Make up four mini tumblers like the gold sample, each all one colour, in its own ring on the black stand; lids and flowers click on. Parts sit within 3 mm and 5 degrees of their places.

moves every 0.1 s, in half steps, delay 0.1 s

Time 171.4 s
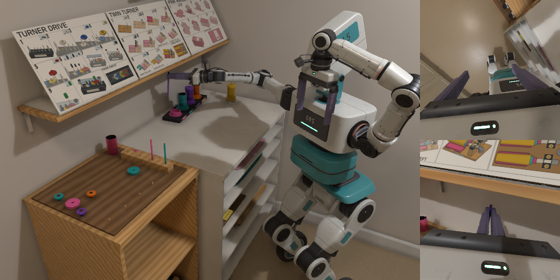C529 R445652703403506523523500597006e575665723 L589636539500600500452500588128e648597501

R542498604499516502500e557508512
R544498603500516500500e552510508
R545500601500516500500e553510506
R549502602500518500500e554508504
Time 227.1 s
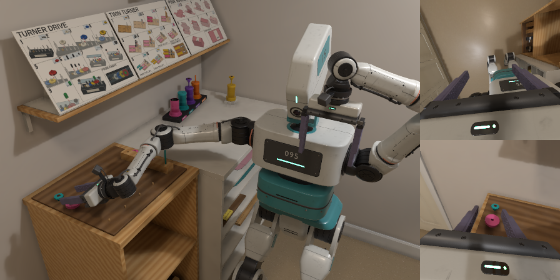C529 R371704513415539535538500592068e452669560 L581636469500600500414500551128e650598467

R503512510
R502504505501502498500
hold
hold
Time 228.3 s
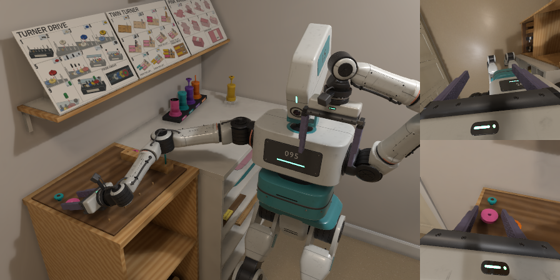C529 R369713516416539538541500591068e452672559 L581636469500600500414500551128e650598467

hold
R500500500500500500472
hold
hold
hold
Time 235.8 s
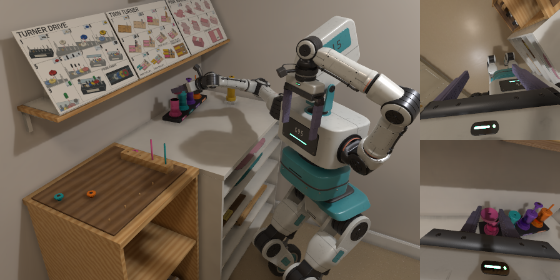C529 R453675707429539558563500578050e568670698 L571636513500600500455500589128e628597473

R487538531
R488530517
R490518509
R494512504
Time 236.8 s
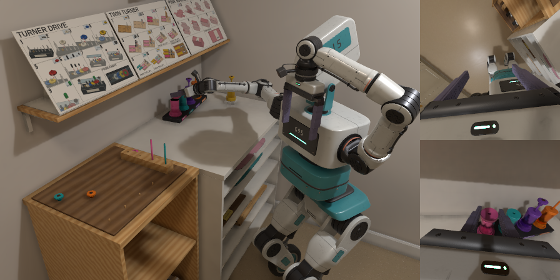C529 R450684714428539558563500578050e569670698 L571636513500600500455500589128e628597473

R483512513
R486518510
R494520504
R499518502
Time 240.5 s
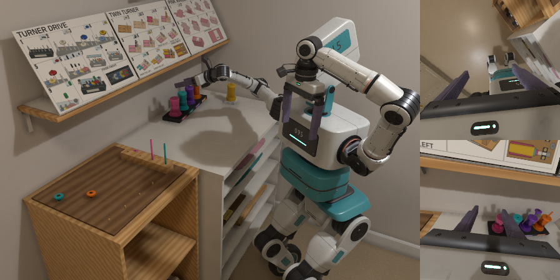C529 R460657680419537545549500587068e559667697 L571636513500600500455500589128e628598474

R492486385501474503500
R487492385501472503500
R485502385501470504500
R484510384501470504500
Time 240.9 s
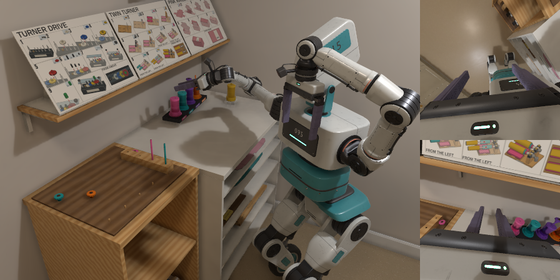C529 R458654655411535529530500595036e550664694 L571636513500600500455500589128e628598474

R481520385501470504500
R479528386501470504500
R479532391499470504500
R480538393499472504500
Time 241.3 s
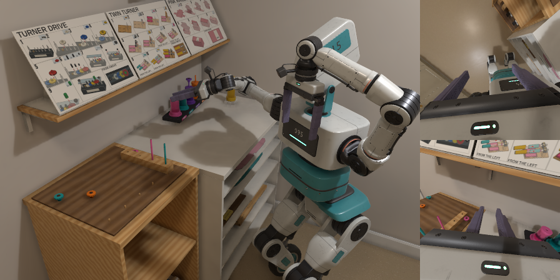C529 R453659629406532508508500600036e542663690 L571636513500600500455500589128e628598474

R483544397500474506500e468494482
R485550397500474506500e469494479
R487554400499476508500e464498477 Le501498496
R485556405499478508500e459506471
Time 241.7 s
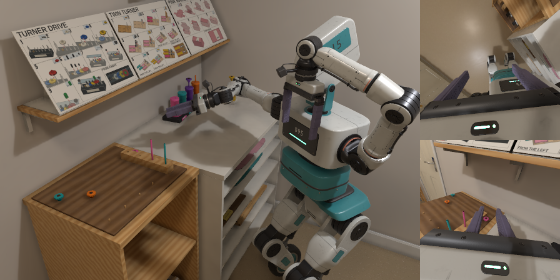C529 R450670606405528489489500599036e533662684 L571636513500600500455500589128e628597473

R479554416498482506500e458508468
R476554430499486504500e461508467
R475542451499490504500
R476530471499494502500
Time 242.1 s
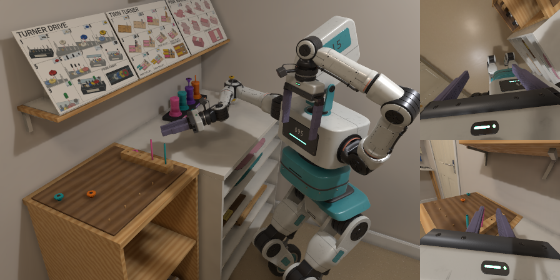C529 R445681589405523478477500597036e524664677 L571636513500600500455500589128e628597473

R482518485
R489510494
hold
hold
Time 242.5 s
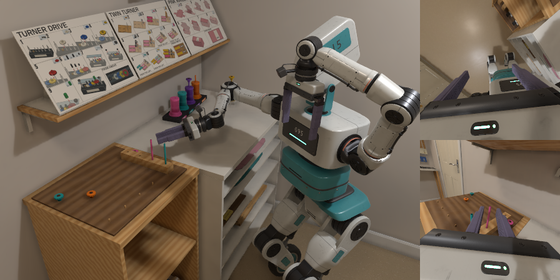C529 R442685586406523476475500597036e523664675 L571636513500600500455500589128e628597473

hold
R488504498
R475512493
R471518492
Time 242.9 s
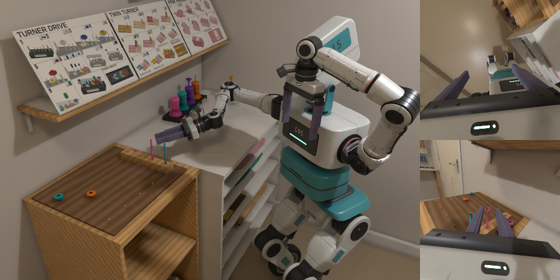C529 R439686585406523476475500597036e522665674 L571636513500600500455500589128e628597473

R473520493
R480516495
R489514496
hold
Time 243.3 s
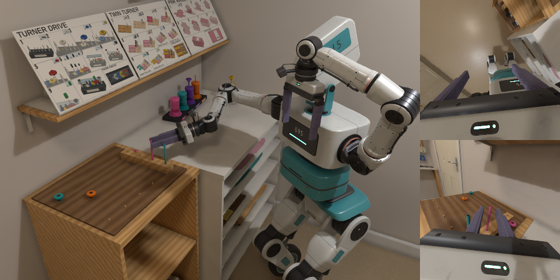C529 R435690584406523476475500597036e520666672 L571636513500600500455500589128e628597473

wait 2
R499500502500500500464
hold
R500500500
hold
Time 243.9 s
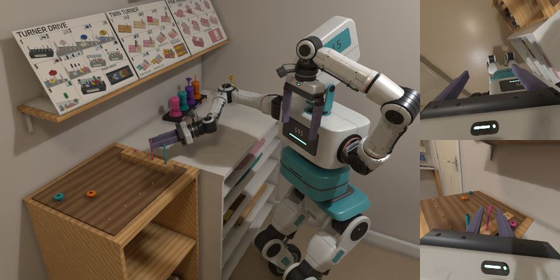C529 R434690584406523476475500597034e520666672 L571636513500600500455500589128e628597473

hold
hold
hold
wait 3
R500480500
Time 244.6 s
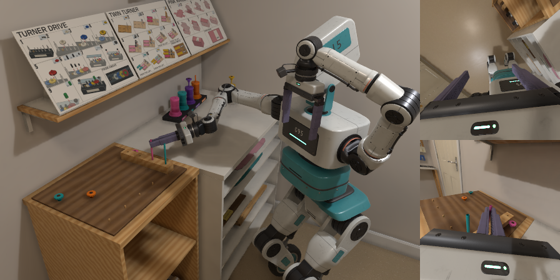C529 R434690584406523476475500597006e520666672 L571636513500600500455500589128e628597473

R500458500
R501438503
R501426509
R504430525499504504500
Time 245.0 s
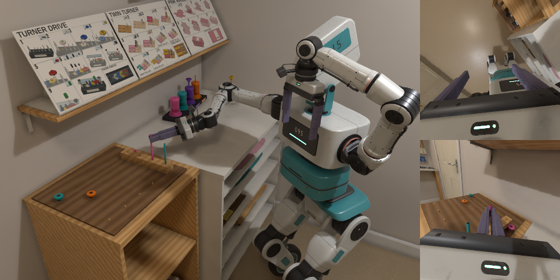C529 R435680584406523476475500597006e521663673 L571636513500600500455500589128e628597473

R507440545498508506500
R510454574499512508500
R515466595499516510500
R518476604498518512500
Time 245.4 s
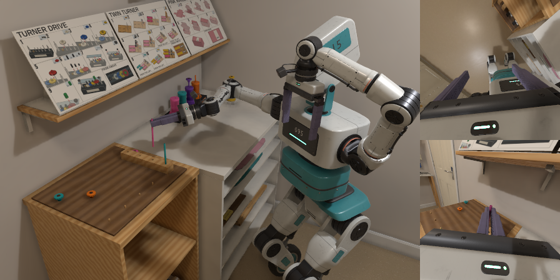C529 R436668597403518482482500598006e529662681 L571636512500600500455500589128e628597473

R519486608498518512500
R518490610499518510500
R518492610499520508500
R519494608500520506500e571508533
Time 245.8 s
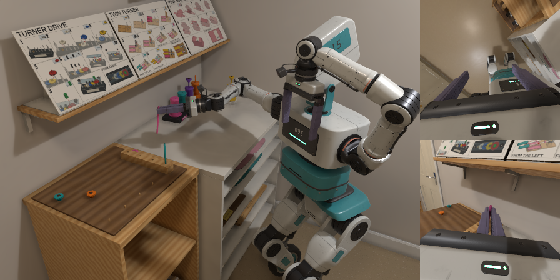C529 R440664618401510494494500600006e541663689 L571636513500600500455500589128e628598473

R519492608501518504500e574514530 Le499502502
R518490610501518503500e574514524
R520492611501520503500
R521494609500520500500
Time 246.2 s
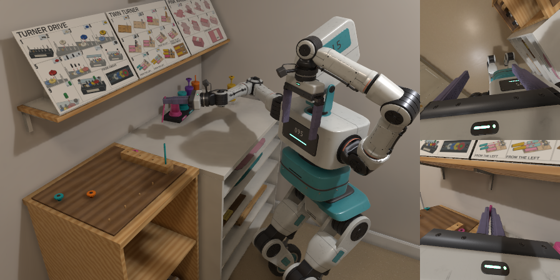C529 R445662646401507510510500600006e562666697 L571636513500600500455500589128e628598473

R519490608500520500500
R518488610501520498500e557508507
R518488612499522496500e547508504
R518486610498522495500e536502500
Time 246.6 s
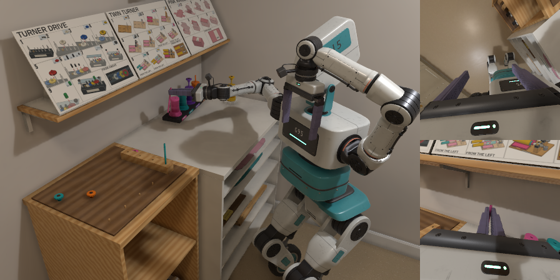C529 R449660670403507525525500597006e575667699 L571636513500600500455500589128e628597473

R516486612496524492500e525494500
R514484611497526490500e514494503
R510482610497526490500e500494500
R503480601495524490500e485492501
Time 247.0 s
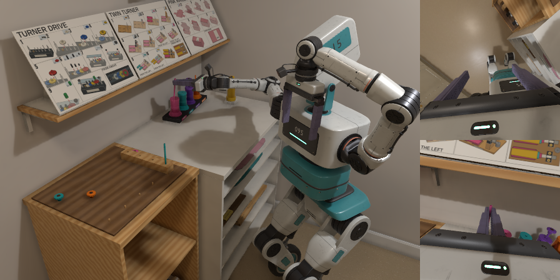C529 R452657695410514542542500591006e578666699 L571636512500600500455500589128e628598473

R495482587493522489500e477488500
R488494564496516492500e472492501
R485502542497510497500e479494499
R489508524499506497500e487500500
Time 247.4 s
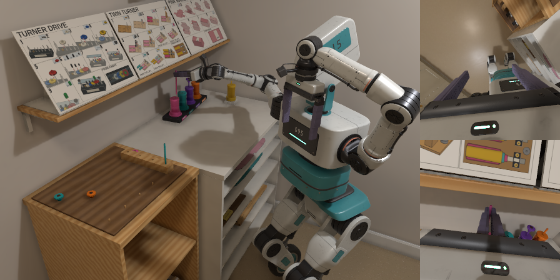C529 R451655712418522553554500584006e573664699 L571636513500600500455500589128e628598473

R492506510
hold
hold
hold
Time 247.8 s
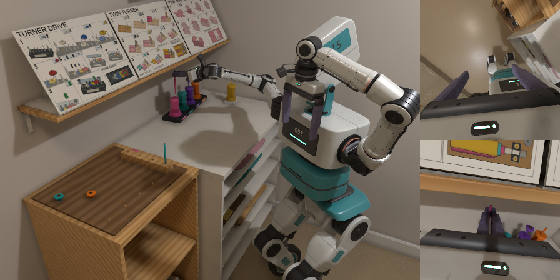C529 R449656715419523554556500583006e572664699 L571636513500600500455500589128e628598473

R494510504
R488520509
R490524505
R496520501
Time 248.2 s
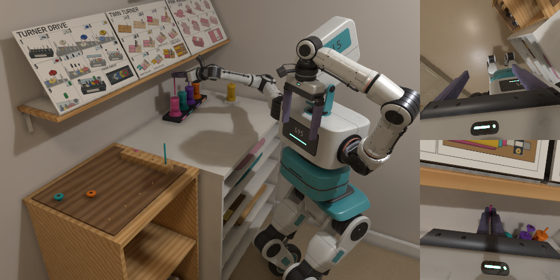C529 R448658716419523554556500583006e572664699 L571636513500600500455500589128e628598473

R500518500
R500516500
R500516500
R500514500
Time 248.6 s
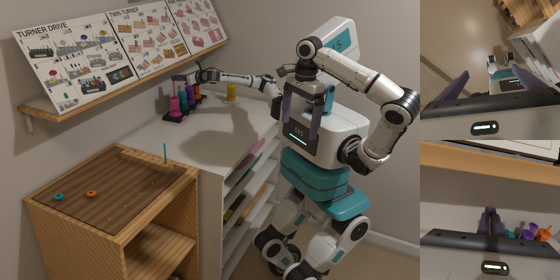C529 R447662716419522554556500583006e573664699 L571636513500600500455500589128e628598473

hold
hold
hold
R500520500
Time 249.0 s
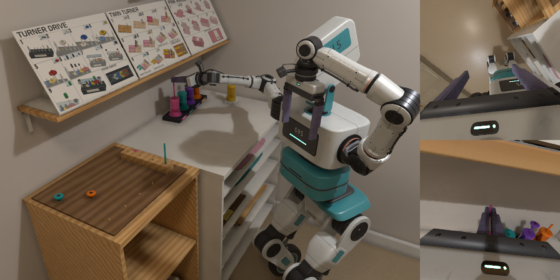C529 R447664716419523554556500583006e573664699 L571636513500600500455500589128e628598473

R500542500e508508501 Le501500498
R499556502e511510500
R500564500e504508499
R500562500e506508500
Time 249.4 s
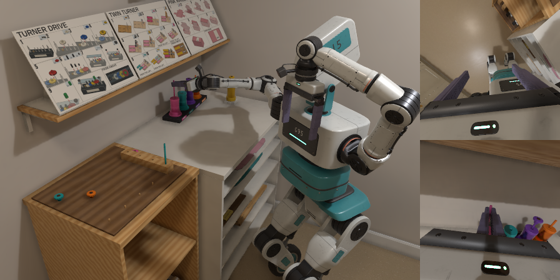C529 R447673716419522554556500583006e574665699 L571636513500600500455500589128e628597473

R500556500
R500540500
R500524500500500500530
R500512500
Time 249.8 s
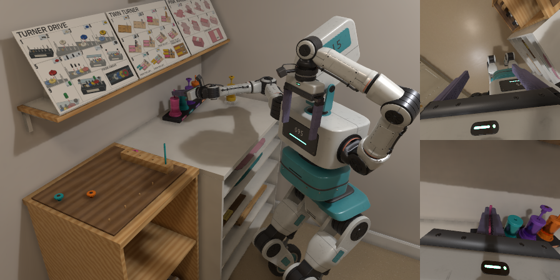C529 R447684716419522554556500583006e575666699 L571636513500600500455500589128e628598473

hold
hold
hold
hold
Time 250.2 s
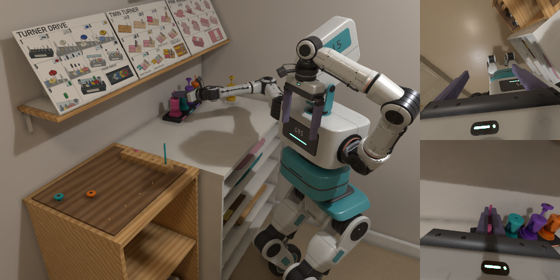C529 R447685716419522554556500583031e575666699 L571636513500600500455500589128e628598473

hold
hold
hold
R511484493
R523466483
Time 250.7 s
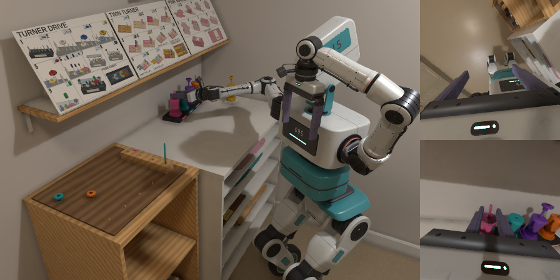C529 R447685716419522554556500583036e575666699 L571636513500600500455500589128e628598473

R531452471500498500500
R534446457500494500500e532502501
R530452434500486500500
R517462410502478501500
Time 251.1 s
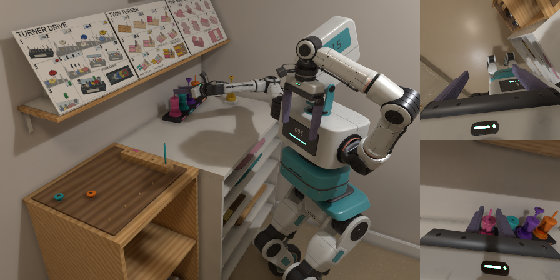C529 R455674707417522551553500585036e582665699 L571636513500600500455500589128e628597473

R506478394502472501500e509500499
R496490386499470502500e500502500
R491498382499466502500e494502500
R489502382499464502500e491498501
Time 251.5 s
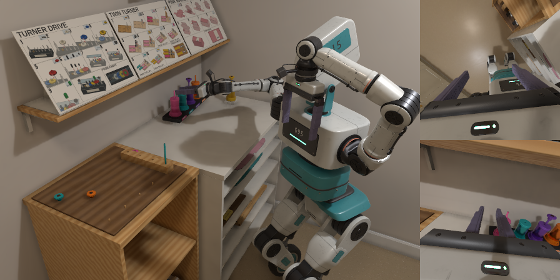C529 R456670684408521533533500594036e582665699 L571635513500600500455500589128e628598473

R489506382500464500500e485500501
R487506381500464500500e475502500
R487508379500464500500
R489510380499464502500
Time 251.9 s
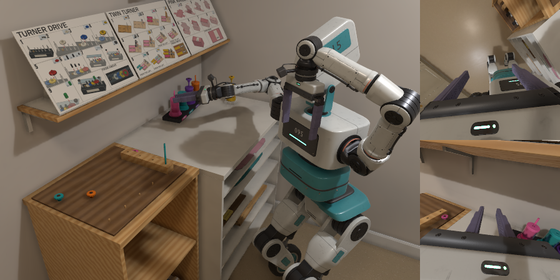C529 R453671657402521507507500600036e577665699 L571635513500600500455500589128e628598473

R493512381499464502500
R494510384500464500500e459502496
R497512382500466500500
R499514383499466502500
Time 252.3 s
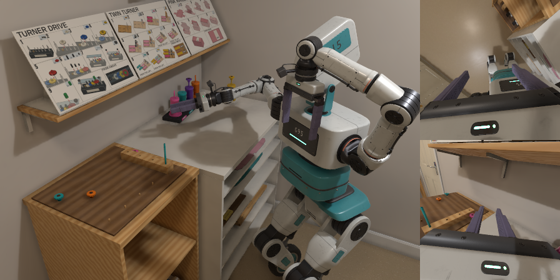C529 R452673631404520480480500598036e567664698 L571636513500600500455500589128e628598473

R503516382499466502500
R507516384499468504500
R513518386499472504500
R518520390499476504500
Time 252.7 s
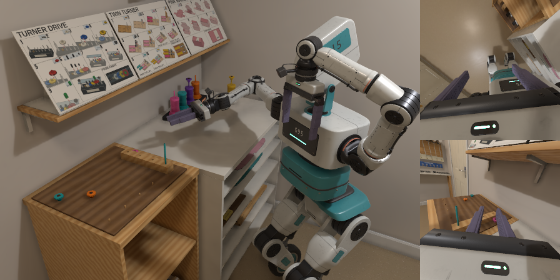C529 R453677605411518458457500590036e553664695 L571636513500600500455500589128e628598473

R523524400497482503500
R524526415497490503500
R514524437499496504500
R502522458499500504500
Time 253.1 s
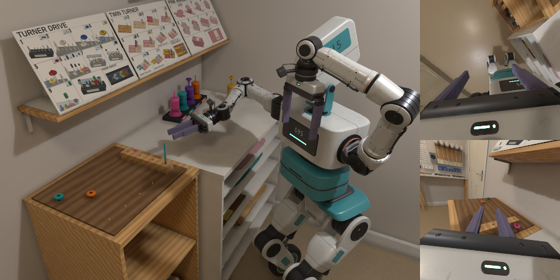C529 R458682584416515448447500585036e539664688 L571636513500600500455500589128e628598473

R495516479
R493510491
hold
hold
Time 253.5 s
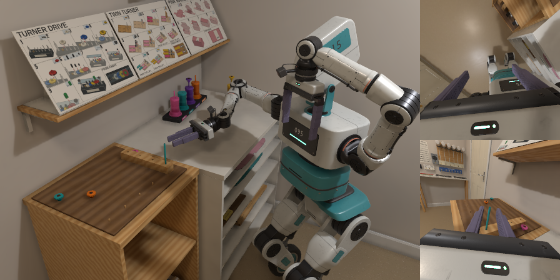C529 R457685579416513448447500585036e535665686 L571636513500600500455500589128e628598473

R500500500
hold
R498500499
R489504494
R481510487
R476518483e472498482
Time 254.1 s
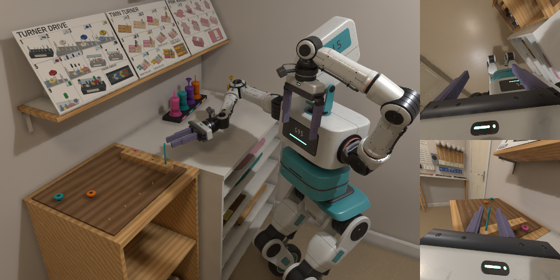C529 R454686578416514448447500585036e533665684 L571636513500600500455500589128e628598473

R476520485e472496482
R482516491
R489514494
hold
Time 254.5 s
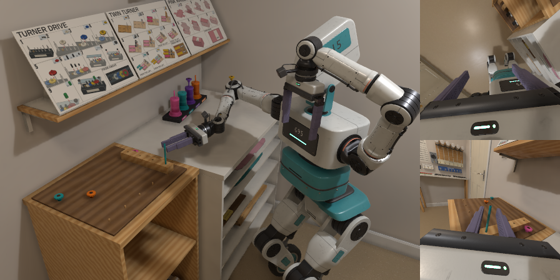C529 R450690576416513448447500585036e529665681 L571636512500600500455500589128e628598473

hold
hold
R499500502501500498464
hold
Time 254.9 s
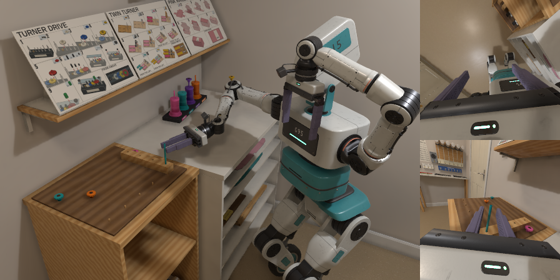C529 R450690575416514448447500585036e529665681 L571636513500600500455500589128e628598473

hold
hold
hold
hold
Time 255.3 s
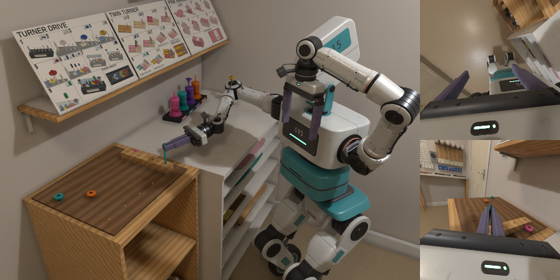C529 R450690575416514448447500585006e529665681 L571636513500600500455500589128e628598473

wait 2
R500480500
R500458500
R499438502
R500426506499502502500
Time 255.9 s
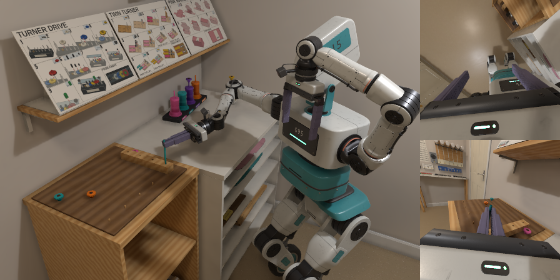C529 R450684576416515448447500585006e529664681 L571636513500600500455500589128e628598473

R500428525499504504500
R500438549496508505500
R501450575495512507500
R500464596497516508500
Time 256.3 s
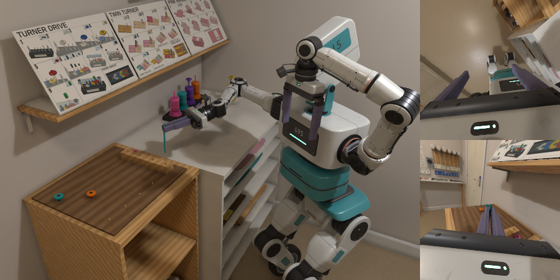C529 R450668586412510453453500588006e538663687 L571636513500600500455500589128e628598473

R498474608497518508500
R499480610495518507500
R501486611497520508500e581520529
R503488611498520506500
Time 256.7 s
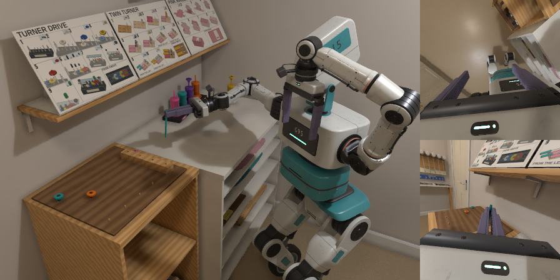C529 R450663610406504466466500594006e556666696 L571636513500600500455500589128e628598473

R503488611499520504500
R504490614499522502500
R505490612499524502500e565508508
R507490613500524500500e562510505
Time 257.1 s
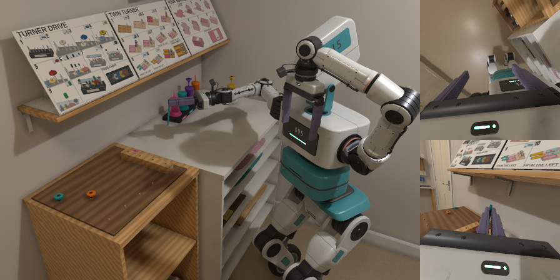C529 R451661635402502481481500598006e572668699 L571636513500600500455500589128e628598473

R507490613500524500500e555504500
R509490613501524498500e551496499
R509490613501526498500e545494499
R510490611499526497500e540494499
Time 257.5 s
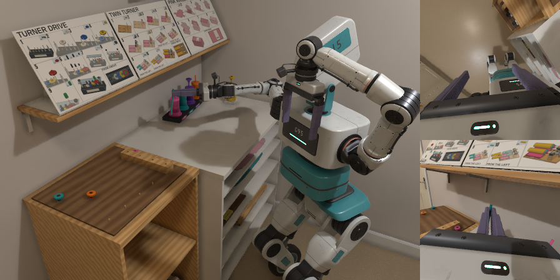C529 R453659661400503500500500600006e584668699 L571636513500600500455500589128e628598473

R509490613499526496500e533488497 Le502498501
R511490614499526496500e525488496
R511490614499528496500e516488497
R511492614499530496500e509484499
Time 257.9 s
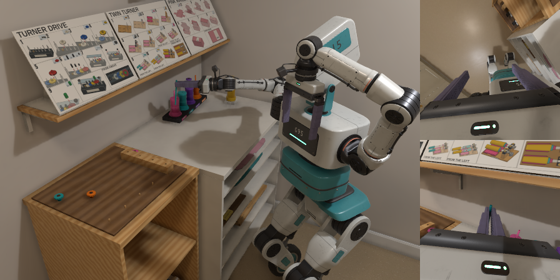C529 R455657686402507520520500598006e590666698 L571636513500600500455500589128e628598473

R509492613498530495500e504484501
R509494613498530495500e497492503
R509494613499530496500e489492500
R507496613499530496500e487490502
